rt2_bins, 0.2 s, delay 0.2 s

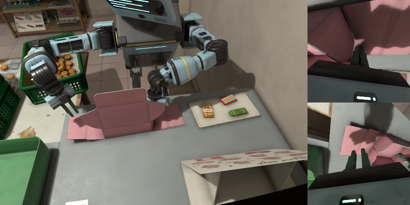R 538 -394 111, 21 27 -94, -62 78 9, 16. L 567 -38 21, 41 -13 -90, 30 95 0, 3. Base. Camera 1121 -85 808, -64 6 -76, 12 99 -2

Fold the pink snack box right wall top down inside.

0 135 111 120 140 132 102 233 128 128 128 128 128 128 245 128 128 128
